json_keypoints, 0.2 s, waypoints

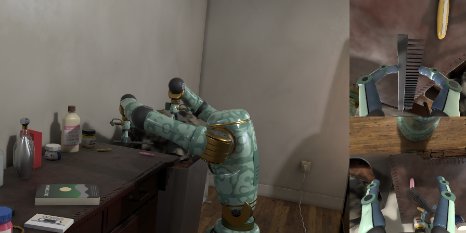R 331 -135 136, -1 0 -100, 0 100 0, 83, tips 0 -50 96, 0 49 97. L 515 -59 56, 7 -5 -100, 59 -81 8, 26, tips 0 20 85, 0 -17 85. Camera -210 1467 457, 31 -94 -16, -94 -33 9
{"right": {"points": [331.9, -135.1, 256.4, 331.3, -186.6, 136.4, 331.3, -83.4, 136.4], "thumb": [0.0, -49.5, 96.4], "index": [0.0, 49.0, 96.9]}, "left": {"points": [506.7, -53.5, 175.6, 528.5, -78.1, 57.9, 501.3, -40.7, 54.2], "thumb": [0.0, 20.4, 85.1], "index": [0.0, -16.9, 85.3]}}

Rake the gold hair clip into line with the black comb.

{"right": {"points": [331.6, -135.3, 256.3, 331.2, -186.9, 136.3, 331.2, -83.7, 136.4]}, "left": {"points": [503.7, -45.9, 175.4, 527.8, -61.5, 57.8, 504.0, -41.5, 54.4], "thumb": [0.0, 3.1, 71.5], "index": [0.0, 8.2, 65.8]}}
